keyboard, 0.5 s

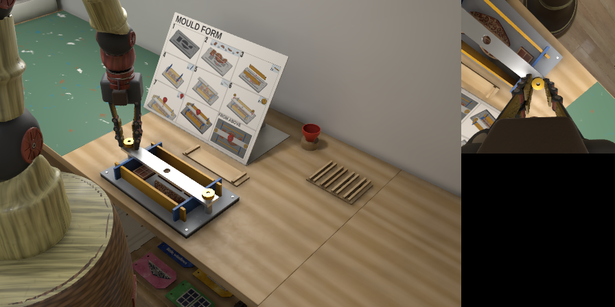R -251 753 1057, 0 100 0, -100 0 -1, 26. Base. Camera 834, 1 60 80, 100 -1 0

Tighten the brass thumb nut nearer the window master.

> f1 z10
